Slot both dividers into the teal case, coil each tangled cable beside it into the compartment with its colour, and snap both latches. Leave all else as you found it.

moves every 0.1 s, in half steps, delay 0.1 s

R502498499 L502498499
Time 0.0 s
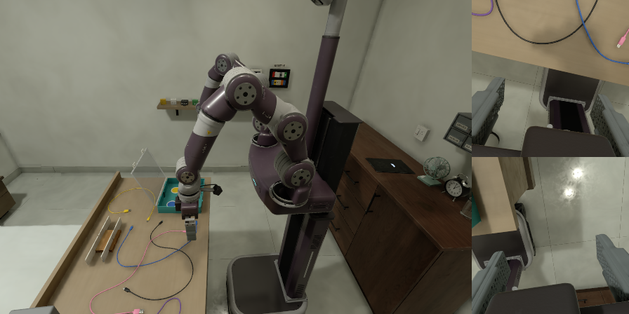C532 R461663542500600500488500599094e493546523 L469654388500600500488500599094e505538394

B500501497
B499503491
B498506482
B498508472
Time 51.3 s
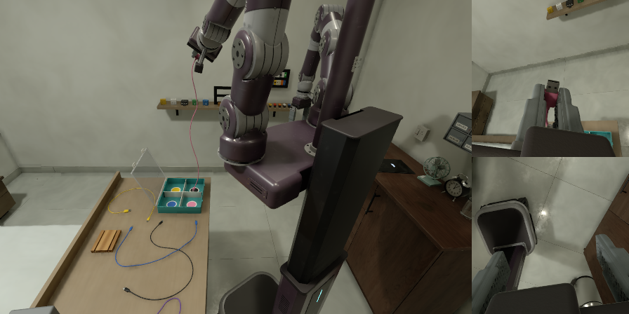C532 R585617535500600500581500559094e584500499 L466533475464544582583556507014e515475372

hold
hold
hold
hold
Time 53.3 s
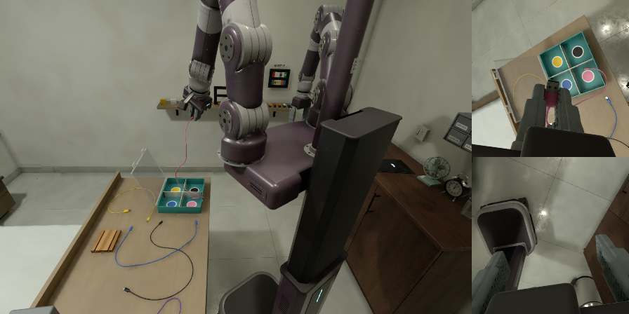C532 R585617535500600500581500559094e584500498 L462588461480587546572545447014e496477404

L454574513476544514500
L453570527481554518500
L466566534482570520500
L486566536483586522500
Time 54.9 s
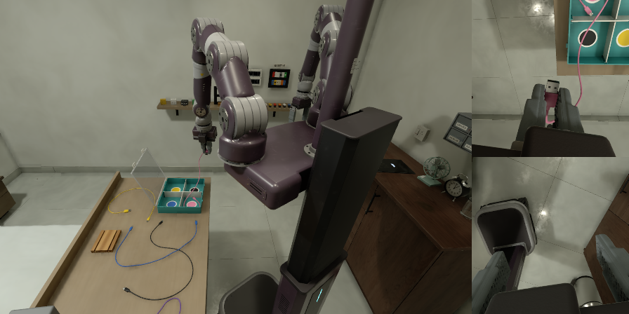C532 R585617535500600500581500559094e584500498 L472636482506598519404500528014e478514449

L505522465494600513500
L504522456494600510500
L501522446492598507500
L497522439491598505500
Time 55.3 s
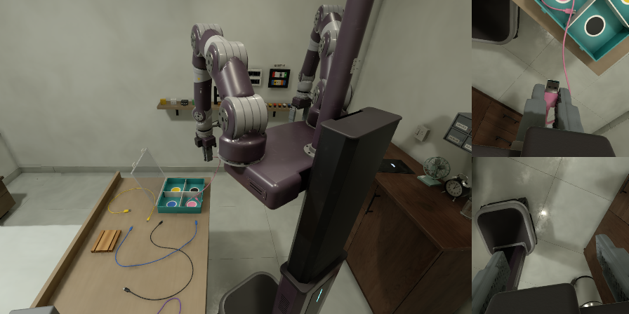C532 R585617535500600500581500559094e584500498 L473642474507599509451496587014e478517451

L490522432492598502500
L485518430493590500500
L483516436492576498500
L484512449494556497500
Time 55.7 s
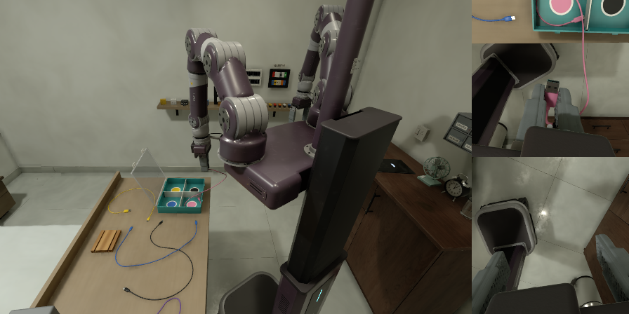C532 R585617535500600500581500559094e584500498 L471647458508600496526502597014e473521449

L490506471496530498500
hold
L502500496500502500500
hold
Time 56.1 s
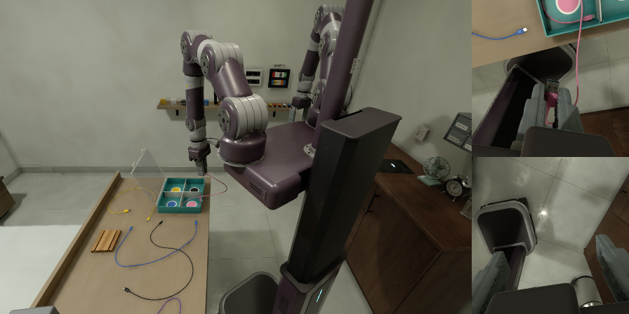C532 R585617535500600500581500559094e584500498 L469648455509599493539503592014e471522448

hold
hold
L495500496500504500500
L481504491502536499500
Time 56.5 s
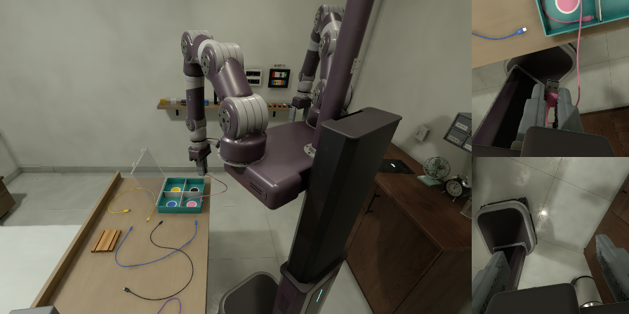C532 R585617535500600500581500559094e584500498 L469648455509599493540503592014e471522448

L466508490504570500500
L455508503506590503500
L452508521508600507500
L457506537510602508500
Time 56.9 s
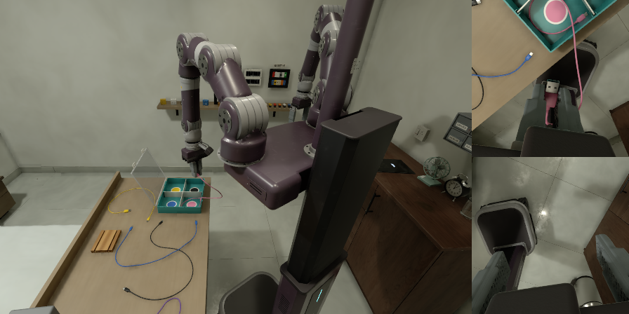C532 R585617535500600500581500559094e584500498 L462650455504600493582501557014e468524447

L464504549510602508500
L475506556506600510500
L483506558504602511500
L491510552502602511500
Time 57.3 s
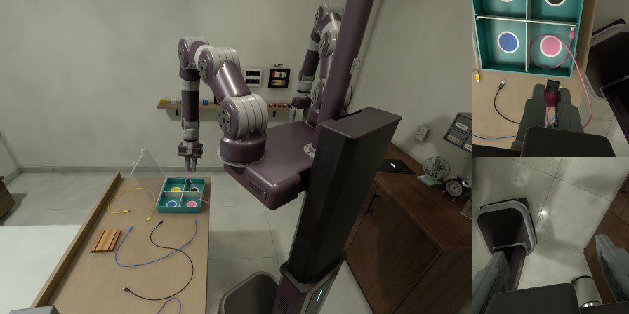C532 R585617535500600500581500559094e584500498 L454652468493600500596507473014e469528451

L494514538498600508500
L485526497491586505500
L470540457486574504500
L456548440485576502500
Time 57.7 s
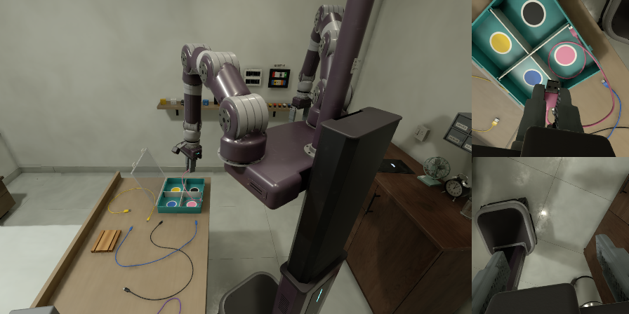C532 R585617535500600500581500559094e584500498 L450658469489599499557506418014e467534452

L449552440484586500500
L451556457485592502500
L458556480488596503500
L477552504489600504500
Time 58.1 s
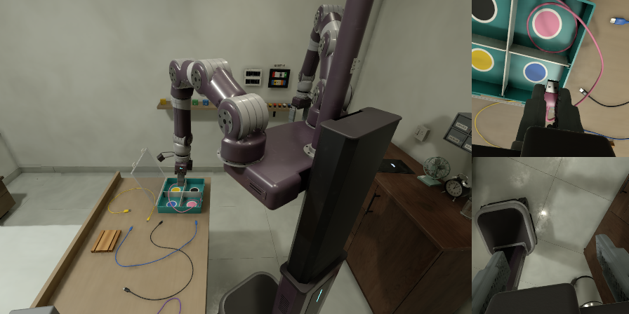C532 R584617534500600500581500559094e584500498 L441669460488599496501496400014e460542450

L494546525491602505500
L507544535491602505500
L514544536491600505500
L525546532491598505500
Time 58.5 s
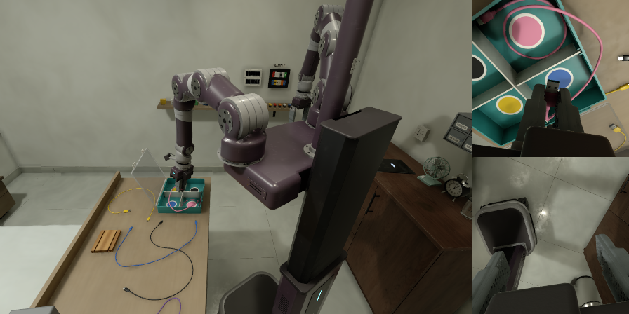C532 R585617535500600500581500559094e584500498 L441680465483599499431487429014e460554452

L536546525490594503500
L549544516488592503500
L555542503486594499500
L550534482483596498500
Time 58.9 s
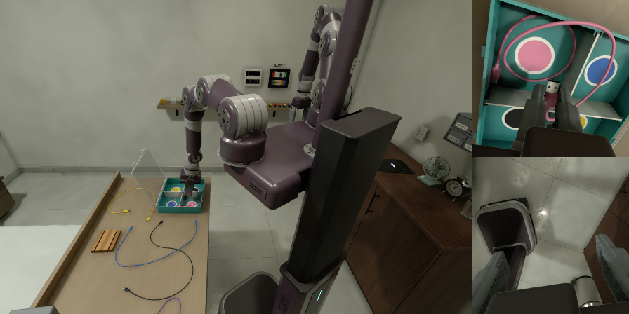C532 R585617535500600500581500559094e584500498 L449690470482598503402482495014e467564455

L537528464480600498500
L520520451481600495500
L508512447480600493500
L504508459484600493500
